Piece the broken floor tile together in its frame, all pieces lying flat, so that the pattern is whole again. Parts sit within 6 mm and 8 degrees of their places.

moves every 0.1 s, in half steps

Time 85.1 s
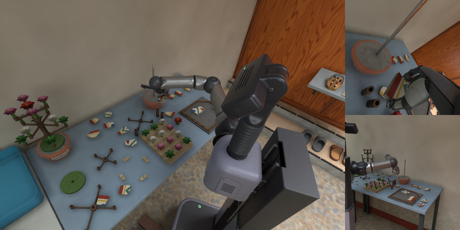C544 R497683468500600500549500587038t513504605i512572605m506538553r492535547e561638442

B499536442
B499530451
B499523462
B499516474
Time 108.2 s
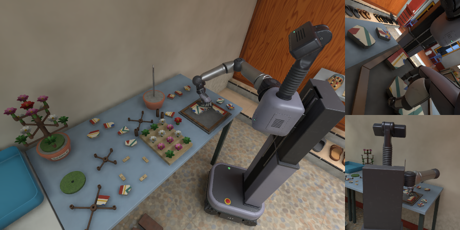C544 R570716491500600499570499429033t513508605i512569605m506538553r492536547e619648521

R498454506500506500500t500493500i500508500m500499502r500499502
R489444525500524500500t500495500i500507500m500499505r500498505
R478448543500548500500m500498506r500498505
R469460562500570500500m500499506r500499505e535500512
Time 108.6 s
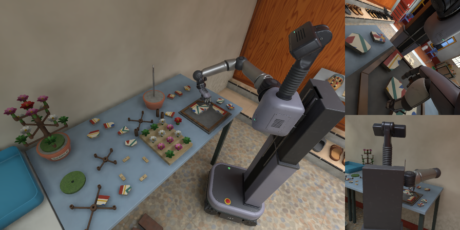C544 R569708495499600499559499419041t513502605i512576605m506536559r492534552e622645522

R464474572500584500500r500500504
R462486578500590500500t500501500m500501503
R460492580502592500500t500501500r500500502
R460496580502592500500
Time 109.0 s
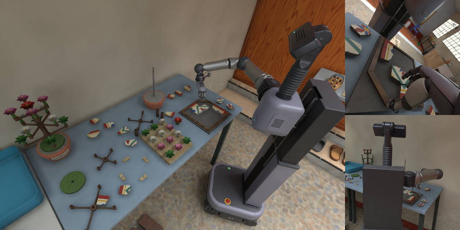C544 R563706507499600499515499401041t513503604i512576605m506537562r492534555e627646524

R460498580500592500500
R460498580500592500500
R460498580500592500500
R460498580500592500500
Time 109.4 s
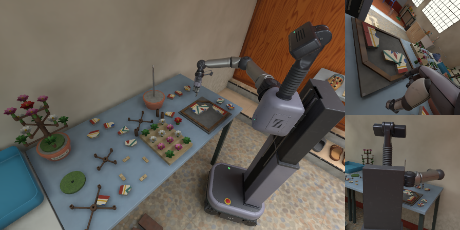C544 R556706520499600500466499406041t513503604i512576605m506537562r492534555e631646525

R460498580500592500500
R460498580500592500500
R460498580502592500500
R460498578502592500500e510504503
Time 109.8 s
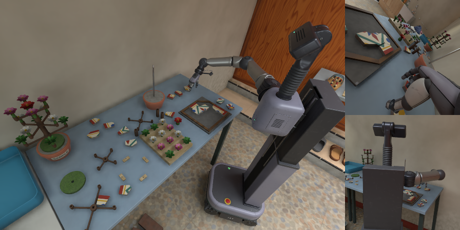C544 R550706533500600500425500434041t513503604i512576605m506537562r492534555e633646525

R460498578500592500500
R462500576500590500500
R464502574500586502500
R469502560500572502500
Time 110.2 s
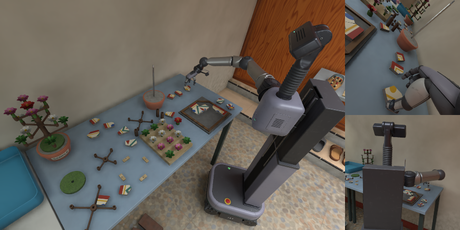C544 R544706545500600500403500477041t513503604i512576605m506537562r492534555e633646525

R476504545500556502500
R485502527500534500500
hold
hold
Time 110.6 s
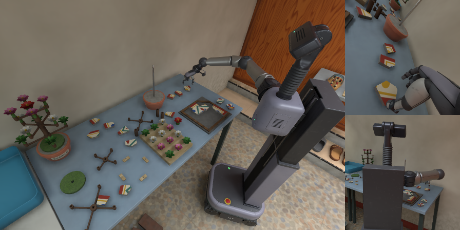C544 R542707550500600499400500496041t513503604i512576605m506537562r492534555e631645525

hold
hold
R502516498502502500500
R502534498
R502550498500502500500
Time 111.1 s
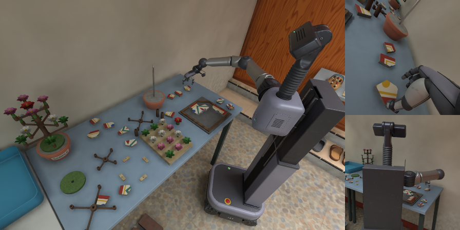C544 R542709550500600500400500497041t513503604i512576605m506537562r492534555e631646525

R502554498500502500500
R502548498
R502538498
R502524498
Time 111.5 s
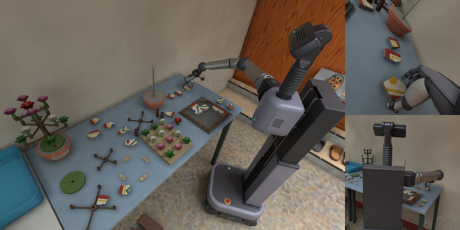C544 R542717550500600500400500498041t513503604i512576605m506537562r492534555e629648524

hold
hold
hold
hold
Rt500508500i500491500
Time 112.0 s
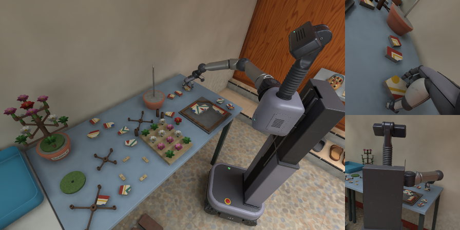C544 R542718550500600500400500498040t513503605i512575605m506537562r492534555e629649524

Rt500511500i500488500
Rt500510500i500488500
Rt500501500i500496500
Rt500503500i501495500m500500499r500500499
R502494498t500509499i501490499m500500497r500500497
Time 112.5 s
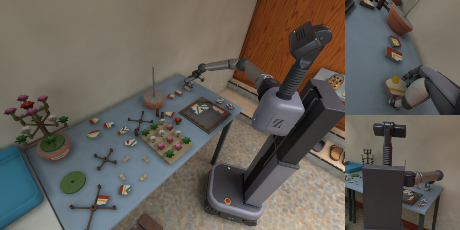C544 R542718550500600500400500498031t513509605i512567606m506537562r492534555e629649524

R502476496t501514499i502486498
R504454492500494500500m500500497
R511436477500474500500t501516498i501484497m500500497r500500498
R518432459500452500500r500500498
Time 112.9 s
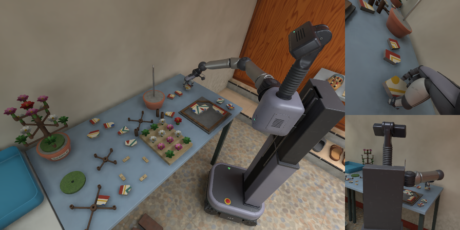C544 R543713550500600500400500494029t513510605i513566605m506537558r492534552e630647525

R529444436500430500500m500500497r500500498
R534460422500418500500r500500498
R539474414500412500500
R539484408500408500500m500500498r500500498
